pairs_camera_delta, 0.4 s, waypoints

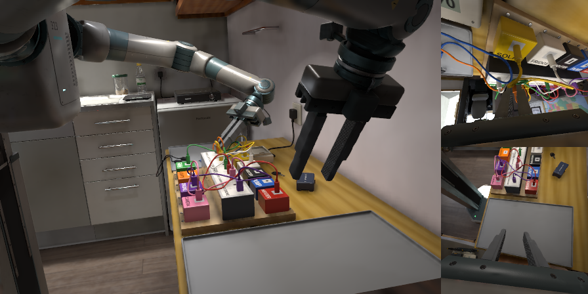R 147 37 550, -19 79 59, 97 6 24, 46. L 2 -3 1107, -58 74 -34, 65 17 -75, 11. Base. Camera 400, -6 -96 -26

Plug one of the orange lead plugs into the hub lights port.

R: position x=+0 y=+0 z=+0 rotation rx=-0.1 ry=+0.0 rz=+0.0 | L: position x=+0 y=+12 z=+4 rotation rx=+0.0 ry=+0.2 rz=-0.6 grip=-11 | base forward=+0 left=+0 turn_left=+0.0
